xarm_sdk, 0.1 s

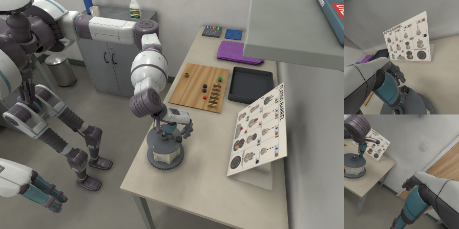R 515 -496 339, 0 0 -100, 100 0 0, 119, tips 21 -14 152, 30 130 154, 6 130 155. L 796 -96 169, 0 -1 -100, -75 -66 0, 31, tips 22 -32 153, 34 -84 155, 9 -84 154. Base. Camera 915 -585 844, -20 65 -73, 96 27 -2
right.set_servo_cartesian([515.3, -496.4, 339.5, -179.9, 0.0, 90.0])
right.set_gripper_position(850)
right.move_thumb(21.3, -13.6, 151.9)
right.move_index(30.0, 129.6, 153.6)
right.move_middle(5.7, 130.3, 154.5)
left.set_servo_cartesian([796.1, -96.0, 169.1, 179.8, -0.4, -48.4])
left.set_gripper_position(222)
left.move_thumb(21.8, -32.3, 152.8)
left.move_index(34.1, -83.6, 154.5)
left.move_middle(8.6, -83.9, 154.3)
base.move(0.0, 0.0, 0.0)

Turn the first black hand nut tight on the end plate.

right.set_servo_cartesian([515.3, -496.1, 339.6, -180.0, 0.0, 90.0])
right.move_index(30.0, 129.5, 153.6)
right.move_middle(5.7, 130.2, 154.5)
left.set_servo_cartesian([796.0, -95.9, 155.1, 179.8, 0.0, -47.4])
left.set_gripper_position(114)
left.move_thumb(20.9, -41.3, 152.8)
left.move_index(34.1, -74.6, 154.5)
left.move_middle(8.6, -74.9, 154.3)
